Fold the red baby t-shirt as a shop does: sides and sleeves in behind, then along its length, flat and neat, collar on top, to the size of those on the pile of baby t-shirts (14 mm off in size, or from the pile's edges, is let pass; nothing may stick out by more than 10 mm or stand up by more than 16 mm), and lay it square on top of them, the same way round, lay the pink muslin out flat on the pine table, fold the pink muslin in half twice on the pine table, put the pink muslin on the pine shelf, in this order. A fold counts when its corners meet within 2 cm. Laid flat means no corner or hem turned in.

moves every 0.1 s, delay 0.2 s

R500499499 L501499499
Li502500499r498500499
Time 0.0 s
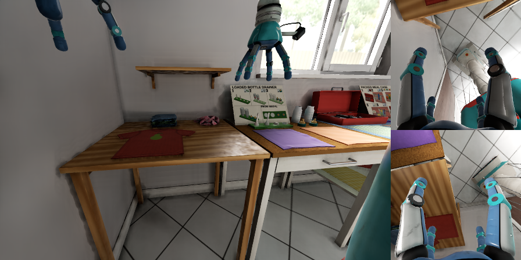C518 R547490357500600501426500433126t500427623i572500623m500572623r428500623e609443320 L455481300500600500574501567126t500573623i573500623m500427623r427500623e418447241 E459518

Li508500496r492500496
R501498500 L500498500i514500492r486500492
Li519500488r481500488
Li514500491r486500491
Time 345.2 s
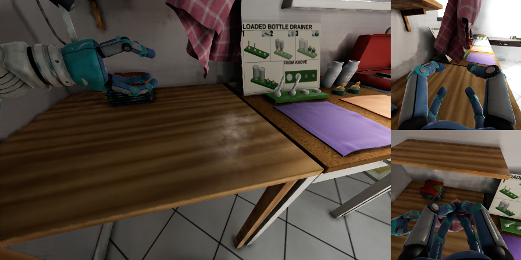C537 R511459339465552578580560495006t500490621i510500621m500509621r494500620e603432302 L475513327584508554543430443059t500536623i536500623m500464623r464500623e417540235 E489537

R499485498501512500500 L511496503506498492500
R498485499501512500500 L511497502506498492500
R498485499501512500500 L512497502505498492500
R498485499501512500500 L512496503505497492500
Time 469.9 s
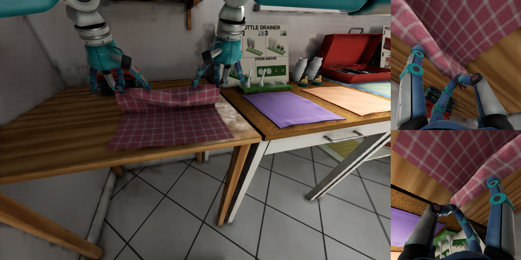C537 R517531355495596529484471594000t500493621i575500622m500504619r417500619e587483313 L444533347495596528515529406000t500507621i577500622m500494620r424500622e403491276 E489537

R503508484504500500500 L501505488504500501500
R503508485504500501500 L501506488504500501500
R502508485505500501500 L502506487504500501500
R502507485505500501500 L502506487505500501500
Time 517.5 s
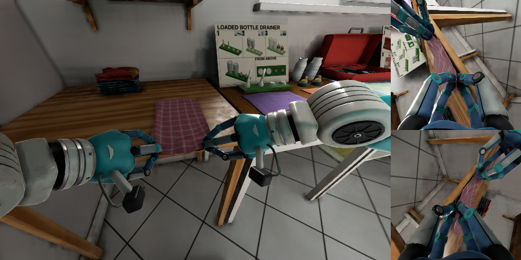C537 R509549308423556531481434572002t500492625i508500627m500508627r492500626e619522270 L477550302546556569526566430005t500510621i507500620m500491621r491500621e403540217 E489537

R501482500487508508500 L499481499493495487500t500492496
R501482499488507508500 L499482499493495487500i489500493r513500492
R502482499488507508500m500473482 L500482499493495487500i488500493m500514492r514500492
R501482499487508508500 L500482499493495487500t500491495
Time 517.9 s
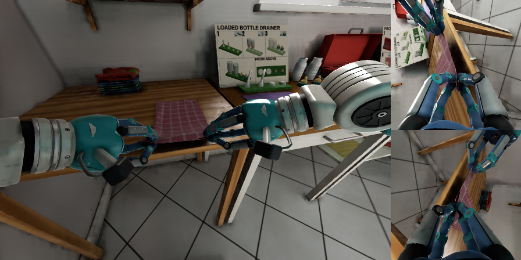C537 R509542308420552530498448585002t500492625i508500627m500507627r492500626e620522268 L477542301552553567542552426005t500510621i507500620m500491621r492500621e404541217 E489537

R501482500487508508500 L499482499493495487500i487500492m500515491r515500491
R501481500487507508500 L499482499493495487500
R501481500487507508500 L499481499492495487500t500490495
R501480500487507508500 L500480500491496487500
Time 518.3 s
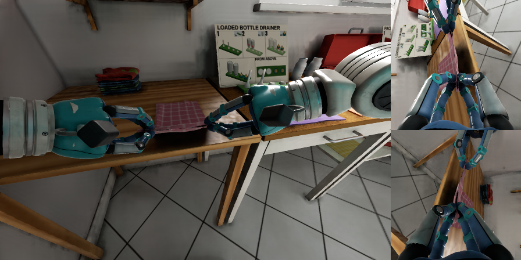C537 R510535308418549530513466593002t500492625i508500627m500507627r492500626e620524266 L477535301557549565556534425004t500510621i507500620m500492621r492500621e406542216 E489537

R501479500487506507500 L500479500491496487500i486500492m500516491
R501478500486506507500 L499478500491495487500t500490494r516500490
R501478500486506507500 L499478500491495488500i486500491
R501479501487506507500 L499478501492496488500
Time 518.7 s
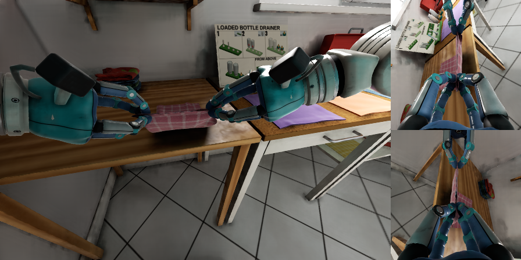C537 R510527308415545529525487596002t500492625i508500627m500507627r492500626e619525266 L477527301562546563566513426004t500509622i507500620m500492621r492500621e410543218 E489537

R501480501488506507500 L500480501492496489500m500516490
R501484500491505505500 L500484500493497492500
R501488500494503504500 L499488500496498494500
R500493500496501502500 L499492500498499496500
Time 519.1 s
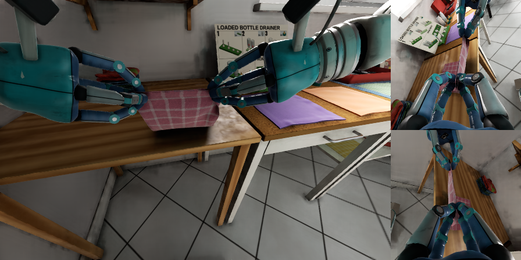C537 R510518308413542528534509594002t500492625i508500627m500507627r492500626e617526267 L477518302566542562571491430004t500509622i507500621m500492621r492500621e414544222 E489537

R500496500
hold
hold
hold
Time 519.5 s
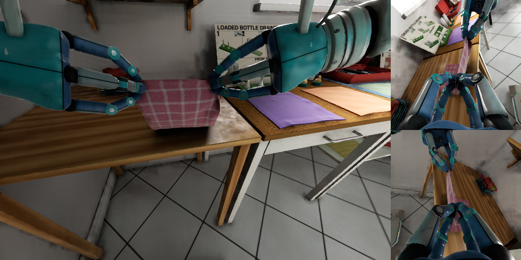C537 R510515309413541527536516592002t500492625i508500627m500507627r492500626e616526268 L477515302568541562572484432004t500509622i507500621m500492621r492500621e416544223 E489537

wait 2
R500499503496501500500 L499499503496499498500
R500501508492502501500 L498500508492499496500
R499502514487503501500 L498501514488499494500
R498502517483503501500e490500514 L497502517485498493500
R498502519482504500500e488499515 L497502519484497493500
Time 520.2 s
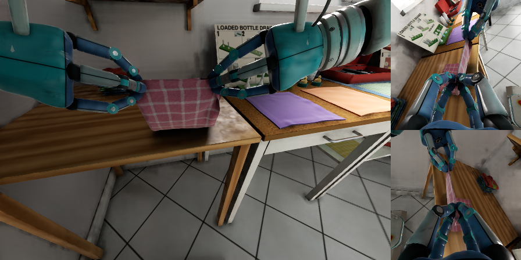C537 R510516310413542526537521590002t500492625i508500627m500507627r492500626e615526269 L477516303568542560572478434004t500509622i507500621m500492621r492500621e416543225 E489537

R498503519482504500500 L496502520484497493500
R498503520482505499500 L496502520483497494500
R497504520482506498500 L496503520483496495500
R498503520483506497500 L497503521483495496500
